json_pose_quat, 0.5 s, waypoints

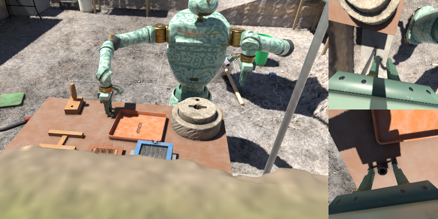R 588 -472 24, 0 0 -100, 100 5 0, 52. L 530 226 214, 1 0 -100, -100 1 -1, 20. Base. Camera 1707 -70 863, -81 -7 -59, -10 99 2
{"right": {"position": [0.588, -0.472, 0.024], "rotation": [0.000, 0.689, 0.725, 0.002], "gripper": 0.052}, "left": {"position": [0.530, 0.226, 0.214], "rotation": [0.002, -0.704, 0.710, -0.003], "gripper": 0.020}, "base": [0.000, 0.000, 0.000]}

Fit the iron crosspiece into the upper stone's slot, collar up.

{"right": {"position": [0.587, -0.472, 0.020], "rotation": [0.001, 0.688, 0.725, 0.003], "gripper": 0.012}}
